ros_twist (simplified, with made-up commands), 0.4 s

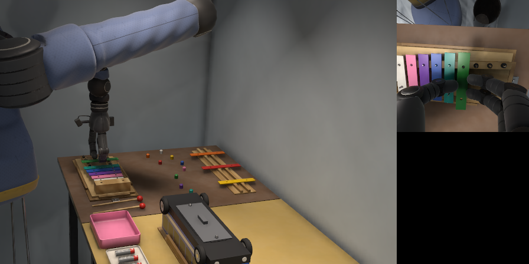R 583 105 46, -3 -6 -100, 47 88 -7, 15, tips 0 -20 159, 15 17 161, -15 17 160. Base. Camera -525 -1239 719, 74 60 -31, 65 -76 6

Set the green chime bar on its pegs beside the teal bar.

twist: {linear: {x: -0.003, y: -0.001, z: -0.027}, angular: {x: 0.00, y: 0.00, z: 0.00}}
gripper: {position: 0.001}
thumb: {thumb_x: 0.000, thumb_y: 0.000, thumb_z: 0.000}
index: {index_x: 0.000, index_y: 0.000, index_z: 0.000}
middle: {middle_x: 0.000, middle_y: 0.000, middle_z: 0.000}
cmd_vel: {linear: {x: 0.000, y: 0.000}, angular: {z: 0.000}}
